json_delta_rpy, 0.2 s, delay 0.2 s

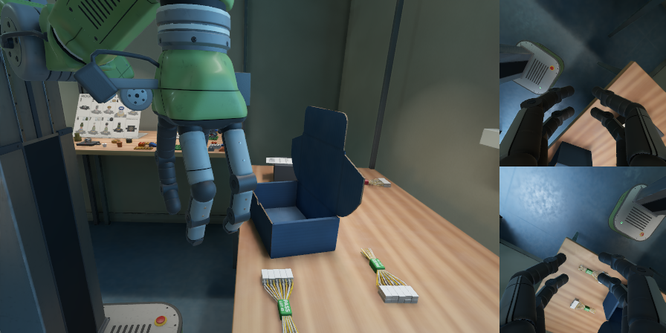R 383 -449 242, 0 0 -100, -48 88 0, 48, tips 18 -32 147, 18 32 147, -18 32 147, -18 -31 147. L 363 335 181, 0 0 -100, 83 56 0, 26, tips 18 21 147, 18 -21 146, -18 -21 146, -18 21 146. Base. Camera 414 -697 367, 7 95 -30, 100 -7 2

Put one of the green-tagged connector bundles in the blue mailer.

{"right": {"position": {"x": 0.8, "y": 0.5, "z": -0.1}}, "left": {"position": {"x": 1.1, "y": 0.2, "z": -0.5}, "grip": 0.21}, "base": {"forward": 48.4, "left": 0.4, "turn_left": -1.1}}
